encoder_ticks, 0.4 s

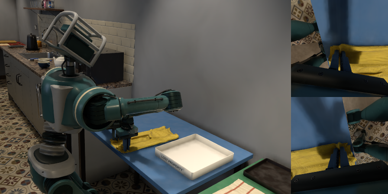R joints 97 24 -120 127 78 -64 17, 292 -74 816, 0 1 -100, -100 5 0, 6. L joints 64 26 -87 123 -114 96 165, 296 51 817, 0 1 -100, 94 -35 -1, 7. Torso joints 357. Base. Camera -388 -1090 1507, 58 75 -31, 80 -60 5
3151,2325,679,3497,2933,1320,2244,6,2774,2347,1053,3452,747,3137,3925,7,357,0,0,2048

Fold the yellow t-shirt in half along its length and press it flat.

3149,2326,677,3495,2931,1321,2242,8,2773,2348,1051,3451,744,3135,3923,2,357,0,0,2048
